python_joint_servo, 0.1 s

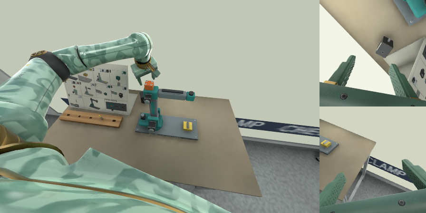R joints 143 18 98 127 32 133 122, 290 -471 353, 77 40 -50, 61 -69 38, 110. L joints 84 47 -78 102 103 -110 -43, 536 259 214, 27 10 -96, -74 65 -14, 66. Torso joints 371. Base. Head 21 52. Camera 125 27 580, 57 22 -79, 36 -93 0
right.servo_j([2.489, 0.315, 1.707, 2.209, 0.550, 2.318, 2.132])
right.gripper.move(0.110)
left.servo_j([1.471, 0.825, -1.364, 1.772, 1.789, -1.912, -0.742])
left.gripper.move(0.066)
torso.move(0.371)
base.move(0.000, 0.000, 0.000)
head.move(0.367, 0.909)

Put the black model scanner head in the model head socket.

left.servo_j([1.414, 0.791, -1.395, 1.696, 1.705, -1.915, -0.895])
